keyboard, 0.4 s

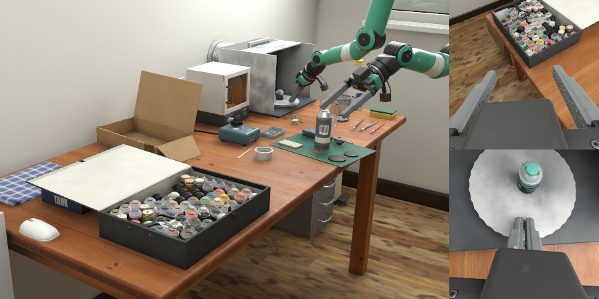R 299 640 2396, -38 82 44, 66 -9 75, 3. L 299 423 1490, -74 54 -40, -48 0 88, 80. Base. Camera 686, 1 34 94, 100 -2 0

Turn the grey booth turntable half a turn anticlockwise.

R> d4 r1 w53 i1 e3 j1 z3
